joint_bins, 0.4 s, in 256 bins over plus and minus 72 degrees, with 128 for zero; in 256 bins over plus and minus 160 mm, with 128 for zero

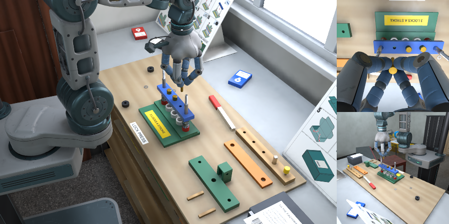R joints 22 -39 -5 116 1 69 -40, 495 17 207, 1 -1 -100, 57 82 0, 11, tips 0 -15 157, 15 0 157, 0 15 157, -15 0 157. Torso joints 541. Base. Camera 217 -793 826, 21 72 -66, 96 -29 -2

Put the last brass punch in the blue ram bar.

128 127 133 139 128 111 129 0 128 128 128 128 128 128 128 128 128 128 128 128 128 128 128 128
